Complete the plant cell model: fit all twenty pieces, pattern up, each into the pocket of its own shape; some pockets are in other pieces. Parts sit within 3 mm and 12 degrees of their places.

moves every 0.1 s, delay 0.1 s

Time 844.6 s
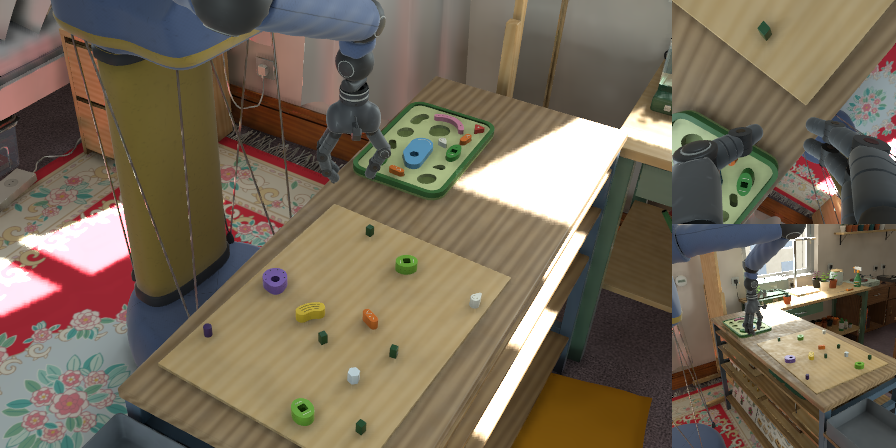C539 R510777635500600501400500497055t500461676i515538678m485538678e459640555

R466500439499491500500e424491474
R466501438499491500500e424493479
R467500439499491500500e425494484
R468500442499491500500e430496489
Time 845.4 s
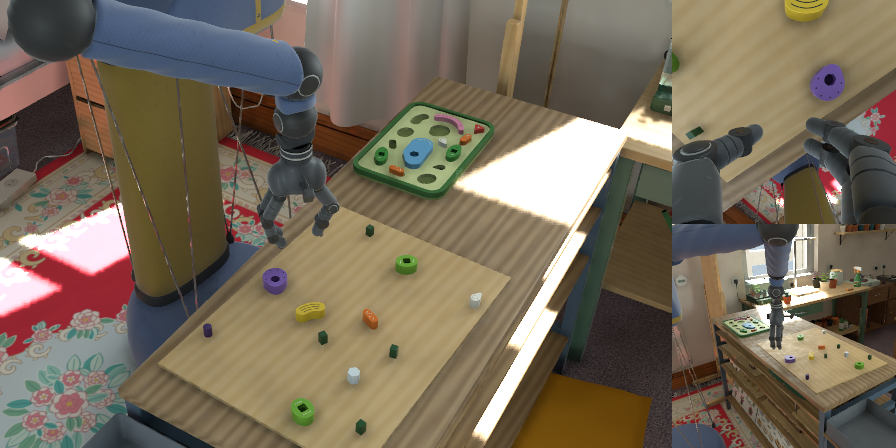C539 R483777584500600501404500472055t500461676i515538678m485538678e399643538

R483502470499497500500
R487502476
R491504483
R495506491
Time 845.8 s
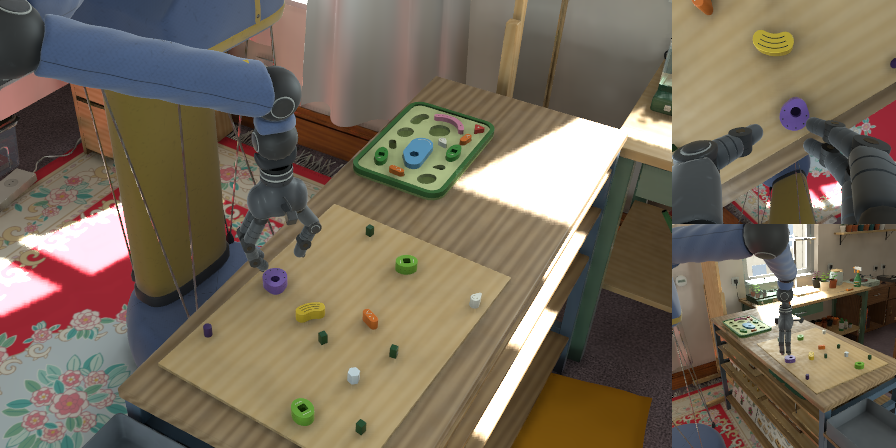C539 R476778570500600501406501467055t500461676i515538678m485538678e383649538

R497506496
hold
hold
hold
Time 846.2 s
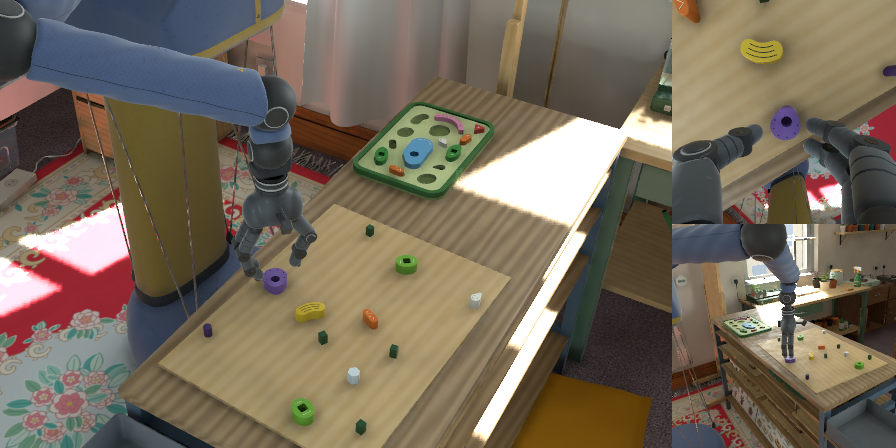C539 R474780567500600500406500467055t500461676i515538678m485538678e381650538

R499506501
R499512500499500500500
R499514500
R500513500
